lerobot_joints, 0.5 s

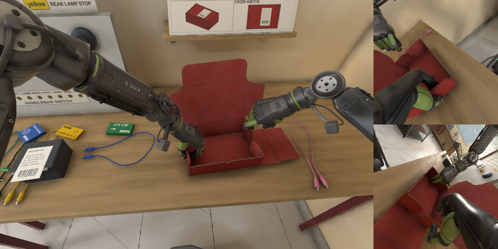R joints 43 64 -36 100 103 -73 -74, 462 -285 104, 29 5 -96, -4 100 4, 19, tips 17 21 106, 17 68 107, 6 44 73, -10 40 65, -21 39 59. L joints 116 -3 -146 91 3 22 100, 422 -53 36, -1 12 -99, 7 99 12, 5, tips 17 -34 125, 23 -54 124, 6 -53 123, -10 -43 54, -22 -41 51. Torso joints 398. Base. Camera 101 -11 546, 67 -7 -74, -11 -99 0
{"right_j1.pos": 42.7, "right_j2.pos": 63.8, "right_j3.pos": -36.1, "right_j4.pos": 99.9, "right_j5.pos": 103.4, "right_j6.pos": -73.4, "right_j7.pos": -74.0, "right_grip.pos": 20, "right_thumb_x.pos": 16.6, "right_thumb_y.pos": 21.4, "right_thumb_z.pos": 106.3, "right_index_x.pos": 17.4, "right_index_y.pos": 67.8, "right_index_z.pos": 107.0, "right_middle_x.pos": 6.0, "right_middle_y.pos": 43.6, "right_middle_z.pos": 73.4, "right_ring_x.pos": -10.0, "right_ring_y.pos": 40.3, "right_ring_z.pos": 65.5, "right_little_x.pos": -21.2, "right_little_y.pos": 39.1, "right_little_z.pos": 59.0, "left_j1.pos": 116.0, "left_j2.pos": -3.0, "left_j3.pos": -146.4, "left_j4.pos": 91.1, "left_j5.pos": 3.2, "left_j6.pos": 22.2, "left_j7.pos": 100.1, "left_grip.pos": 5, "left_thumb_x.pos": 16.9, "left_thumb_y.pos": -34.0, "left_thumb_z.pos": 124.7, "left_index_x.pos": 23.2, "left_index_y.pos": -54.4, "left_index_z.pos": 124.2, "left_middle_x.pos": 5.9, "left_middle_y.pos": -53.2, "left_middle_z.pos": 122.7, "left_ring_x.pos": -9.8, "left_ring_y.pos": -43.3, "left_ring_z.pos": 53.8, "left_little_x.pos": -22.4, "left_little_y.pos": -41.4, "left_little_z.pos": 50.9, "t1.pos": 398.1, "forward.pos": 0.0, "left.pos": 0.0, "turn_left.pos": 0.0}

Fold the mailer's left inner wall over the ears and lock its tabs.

{"right_j1.pos": 40.7, "right_j2.pos": 60.8, "right_j3.pos": -37.9, "right_j4.pos": 98.1, "right_j5.pos": 98.4, "right_j6.pos": -69.7, "right_j7.pos": -76.9, "right_grip.pos": 11, "right_thumb_x.pos": 17.0, "right_thumb_y.pos": 28.0, "right_thumb_z.pos": 106.3, "right_index_x.pos": 17.4, "right_index_y.pos": 63.2, "right_index_z.pos": 107.9, "right_middle_x.pos": 6.0, "right_middle_y.pos": 43.6, "right_middle_z.pos": 74.7, "right_ring_x.pos": -10.0, "right_ring_y.pos": 40.2, "right_ring_z.pos": 66.7, "right_little_x.pos": -21.2, "right_little_y.pos": 39.2, "right_little_z.pos": 59.5, "left_j1.pos": 115.5, "left_j2.pos": -2.8, "left_j3.pos": -146.4, "left_j4.pos": 90.8, "left_j5.pos": 3.3, "left_j6.pos": 22.6, "left_j7.pos": 100.1, "left_grip.pos": 0, "left_thumb_x.pos": 17.0, "left_thumb_y.pos": -48.2, "left_thumb_z.pos": 120.3, "left_index_x.pos": 22.2, "left_index_y.pos": -48.8, "left_index_z.pos": 122.1, "left_middle_x.pos": 5.8, "left_middle_y.pos": -50.5, "left_middle_z.pos": 121.6, "left_ring_x.pos": -10.2, "left_ring_y.pos": -42.8, "left_ring_z.pos": 56.2, "left_little_x.pos": -21.6, "left_little_y.pos": -41.6, "left_little_z.pos": 51.1, "t1.pos": 398.0, "forward.pos": 0.0, "left.pos": 0.0, "turn_left.pos": 0.0}
